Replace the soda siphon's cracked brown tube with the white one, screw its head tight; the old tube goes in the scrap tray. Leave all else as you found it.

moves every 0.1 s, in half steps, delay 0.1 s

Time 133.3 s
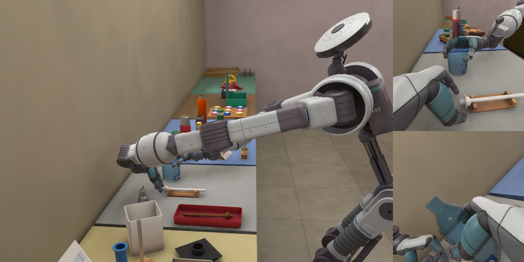C518 R458688698434524429427498568074t525511653i532605654m507607655e608642767 L450700658549587491503488401030t521477653i522407655m509446593e516617595

hold
hold
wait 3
L500508500t500497500i501504500
L502512500t500496500i501505500
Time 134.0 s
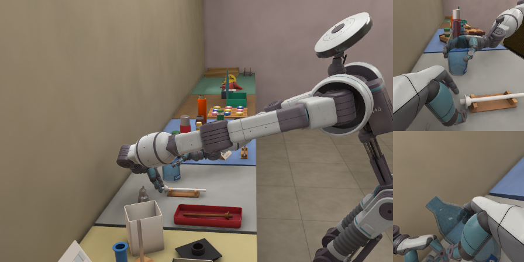C518 R458688698434524429427498568074t525511653i532605654m507607655e608643767 L450700658549587491503488401029t522476653i522408655m509446593e516617595

L502512498t500496500i501505500
L500508500t500496500i500505500
L500506500t500496500i500505500
Li500505500
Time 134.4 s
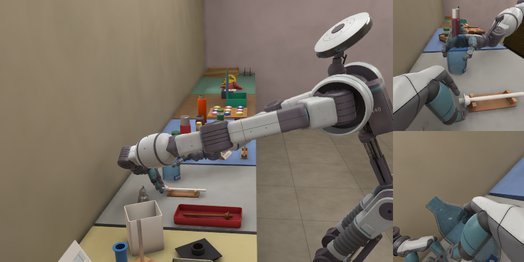C518 R458688698434524429427498568074t525511653i532605654m507607655e608643767 L451701658549587491503488401021t522471653i523415655m509446593e516618593

L504504500t500496500i501505500
L506504500t500496500i501505500
Lt500496500i501505500
Lt499496500i500505500
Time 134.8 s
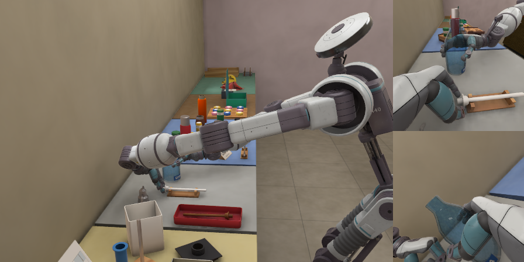C518 R458688698434524429427498568074t525511653i532605654m507607655e608643767 L452701658549587490503488401014t522467653i524421655m509446593e516617591

Lt499496500i500505500
Lt499496500i500505500
Lt500495500i500505500
Lt501495500i501505500
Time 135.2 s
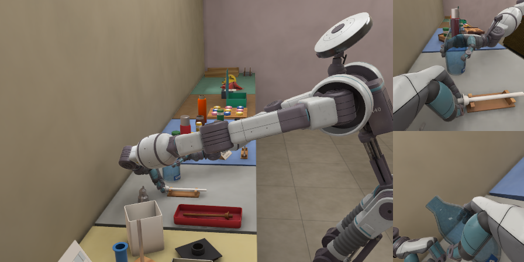C518 R458688698434524429427498568074t525511653i532605654m507607655e608643767 L452701658549587491503488401006t521463653i524426655m509446593e516617591

Lt501495500i501505500
Lt500498500
Lt501487496i502514495m500500498
Lt503473490i505527488m500500496
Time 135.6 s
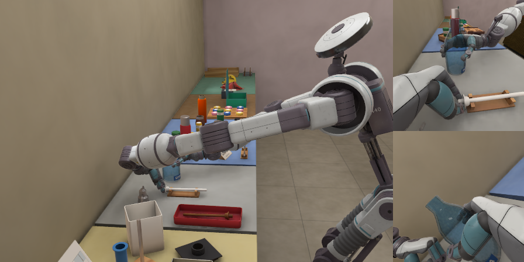C518 R458688698434524429427498568074t525511653i532605654m507607655e608643767 L452701658549587491503488401002t521460653i525430655m509446592e516617591

Lt504462483i507536480
Lm500500496
Lt505462484i507536481m500500496
Lt506463484m500500496
